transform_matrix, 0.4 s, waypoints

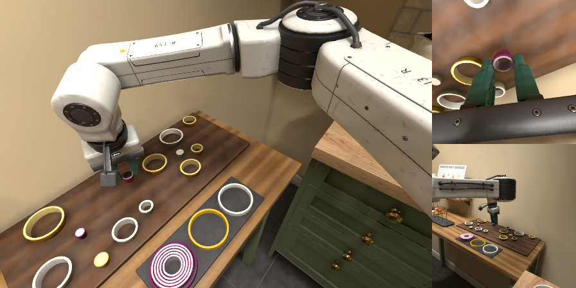R 880 111 76, 21 -4 -98, 18 98 0, 29. Base. Camera 507 143 460, 56 -45 -69, -63 -78 0
matrix: -0.961 0.184 0.207 0.880 0.181 0.983 -0.036 0.111 -0.210 0.002 -0.978 0.076; gripper: 0.029
base: 0.000 0.000 0.000

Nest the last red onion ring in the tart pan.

matrix: -0.783 0.600 0.162 0.763 0.586 0.800 -0.130 0.117 -0.208 -0.006 -0.978 0.076; gripper: 0.025
